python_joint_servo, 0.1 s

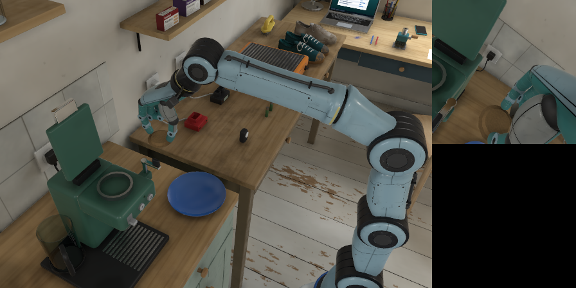R joints -56 2 -1 79 -7 64 13, 587 494 314, -1 0 -100, 71 70 0, 26, tips 18 26 148, 18 87 149, 7 53 77, -12 49 69, -26 49 62. Camera -158 582 930, 71 -23 -66, -29 -96 2
arm.servo_j([-0.982, 0.038, -0.021, 1.379, -0.128, 1.114, 0.223])
arm.gripper.move(0.026)
arm.move_thumb(0.018, 0.026, 0.148)
arm.move_index(0.018, 0.087, 0.149)
arm.move_middle(0.007, 0.053, 0.077)
arm.move_ring(-0.012, 0.049, 0.069)
arm.move_little(-0.026, 0.049, 0.062)

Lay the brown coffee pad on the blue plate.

arm.servo_j([-0.899, -0.105, 0.028, 1.573, -0.085, 1.007, 0.144])
arm.gripper.move(0.011)
arm.move_thumb(0.019, 0.035, 0.147)
arm.move_index(0.019, 0.079, 0.148)
arm.move_middle(0.007, 0.053, 0.076)
arm.move_ring(-0.013, 0.050, 0.068)
arm.move_little(-0.025, 0.049, 0.062)
